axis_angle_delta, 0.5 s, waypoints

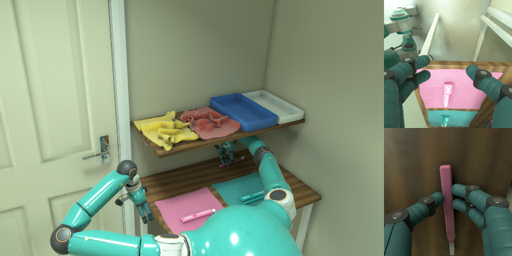R 682 -414 17, 0 0 -100, 100 4 0, 10, tips 0 -14 145, 12 13 147, -12 13 146. L 392 195 122, 1 -26 -97, 100 -4 2, 49, tips 0 34 145, 12 -32 147, -12 -32 147. Base. Camera -629 612 1069, 76 -46 -46, -50 -86 4

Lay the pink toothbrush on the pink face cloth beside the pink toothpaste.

right position: 0.0 -0.1 0.9; rotation: 0.09 -1.00 0.00 6.0; gripper: 0.0; thumb: 0.0 0.8 -0.3; index: 0.0 -0.6 -0.2; middle: 0.0 -0.5 -0.2
left gripper: 5.0; thumb: 0.0 0.0 0.0; index: 0.0 0.0 0.0; middle: 0.0 0.0 0.0
base: 0.0 0.0 0.0
